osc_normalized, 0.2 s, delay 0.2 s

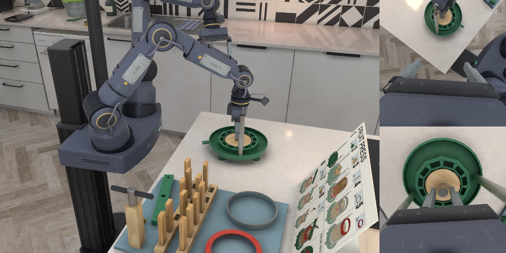R 524 -41 74, 0 0 -100, 0 -100 0, 35. L 392 186 275, 19 -36 -91, -88 -48 1, 110. Base. Camera 643 -1271 789, -21 85 -49, 97 24 -1

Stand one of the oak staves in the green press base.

[-0.010, -0.014, 0.204, 0.000, 0.000, 0.000, 0.37, 0.000, 0.000, 0.000, 0.000, 0.000, 0.000, -1.00, 0.000, 0.000, 0.000]
